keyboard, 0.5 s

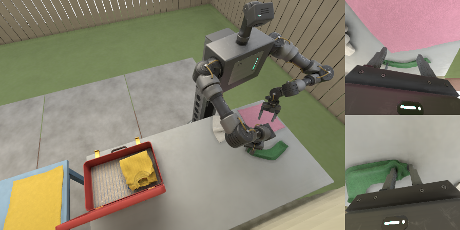R 505 1131 478, 7 100 -2, -96 7 26, 34. L 649 1054 684, -11 91 -41, 96 -1 -28, 80. Base. Camera 1146, -2 82 57, 100 3 0

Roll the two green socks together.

R> d7 s2 x14
